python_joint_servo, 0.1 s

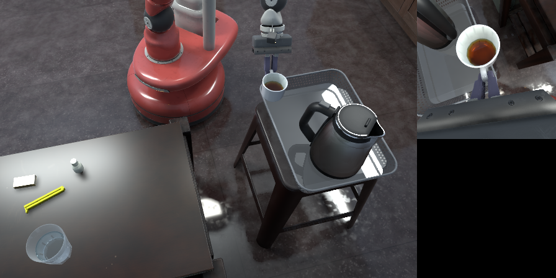R joints -76 14 13 97 -33 55 68, 179 528 137, 41 29 -87, 59 -81 0, 8. Torso joints 71. Camera 911 763 946, -45 -29 -84, -53 85 -1
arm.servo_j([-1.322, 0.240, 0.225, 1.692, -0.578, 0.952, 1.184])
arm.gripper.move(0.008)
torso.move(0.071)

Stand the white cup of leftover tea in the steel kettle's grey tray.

arm.servo_j([-1.385, 0.314, 0.263, 1.595, -0.601, 0.989, 1.190])
arm.gripper.move(0.000)
